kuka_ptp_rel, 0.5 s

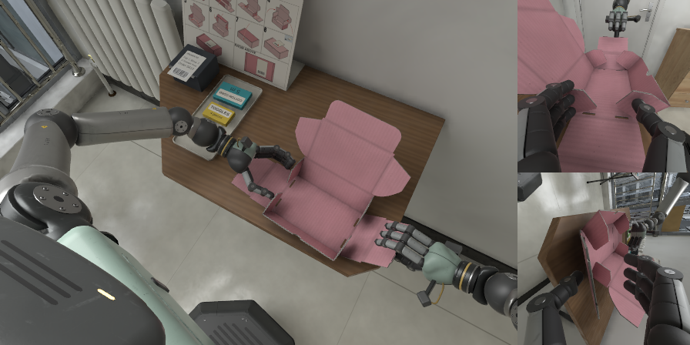R joints 78 55 -107 88 -25 48 42, 529 -146 103, -8 89 -45, -5 45 89, 60, tips 0 -40 144, 23 38 146, 0 38 146, -23 38 146. L joints 28 63 -57 95 -26 38 123, 501 172 68, 23 -93 -28, -97 -22 -6, 86, tips 0 52 146, 23 -52 147, 0 -52 147, -23 -51 147. Torso joints 742. Base. Camera 185 -116 913, 31 35 -88, 68 -73 -6

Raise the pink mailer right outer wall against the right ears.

R: PTP_REL {A1 -0.01, A2 -0.09, A3 -0.01, A4 -0.18, A5 -0.01, A6 0.11, A7 0.00}
R: GRIP(60.2)
L: PTP_REL {A1 5.85, A2 -1.63, A3 1.16, A4 -1.20, A5 -6.40, A6 5.79, A7 1.38}
L: GRIP(88.8)
